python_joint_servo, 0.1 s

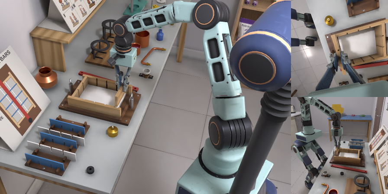R joints 40 38 40 93 -25 61 -104, 540 -98 890, -2 4 -100, 93 36 0, 11. Torso joints 275. Base. Camera -145 747 1807, 41 -62 -67, -80 -60 6
arm.servo_j([0.704, 0.660, 0.705, 1.616, -0.428, 1.056, -1.818])
arm.gripper.move(0.011)
torso.move(0.275)
base.move(0.000, 0.000, 0.000)

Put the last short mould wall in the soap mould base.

arm.servo_j([0.704, 0.669, 0.701, 1.611, -0.432, 1.053, -1.821])
arm.gripper.move(0.000)
